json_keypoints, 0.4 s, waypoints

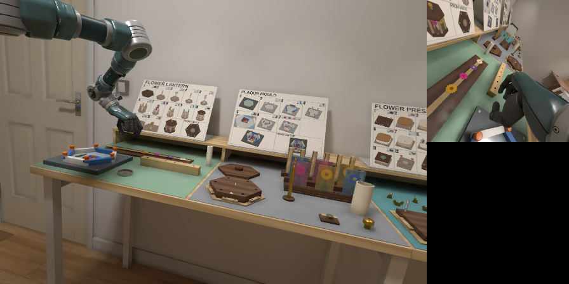R 541 -185 106, 4 -16 -99, 5 -99 16, 12, tips 18 28 106, 18 66 108, 6 43 74, -10 40 66, -22 39 59. Base. Camera -366 -767 334, 95 24 -20, 26 -96 10
{"arm": {"points": [537.0, -166.2, 224.0, 540.7, -169.3, 103.1, 542.2, -200.5, 108.1], "thumb": [17.8, 27.9, 106.4], "index": [17.7, 65.9, 107.7], "middle": [6.4, 43.4, 74.1], "ring": [-10.1, 40.4, 65.9], "little": [-21.5, 38.7, 59.3]}, "base": [0.0, 0.0, 0.000]}

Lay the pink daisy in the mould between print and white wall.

{"arm": {"points": [600.1, -231.6, 192.8, 620.1, -220.4, 74.0, 620.3, -251.7, 75.2], "thumb": [17.7, 28.4, 106.4], "index": [17.7, 65.8, 107.7], "middle": [6.4, 43.5, 73.6], "ring": [-10.1, 40.2, 65.7], "little": [-20.8, 38.9, 58.8]}, "base": [0.1, -0.2, 0.000]}
